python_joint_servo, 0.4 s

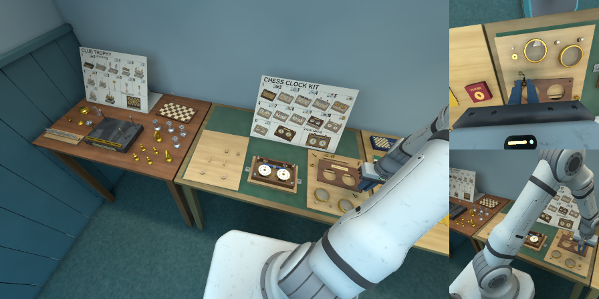R joints 36 35 115 0 29 -31, 444 -284 87, 0 0 -100, 9 100 0, 10. Torso joints 520. Base. Camera -4 166 764, 60 13 -79, 21 -98 0
arm.servo_j([0.636, 0.619, 2.010, -0.004, 0.509, -0.542])
arm.gripper.move(0.010)
torso.move(0.520)
base.move(0.000, 0.000, 0.000)

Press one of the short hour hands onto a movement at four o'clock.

arm.servo_j([0.435, 0.545, 2.155, -0.002, 0.442, -0.723])
arm.gripper.move(0.000)
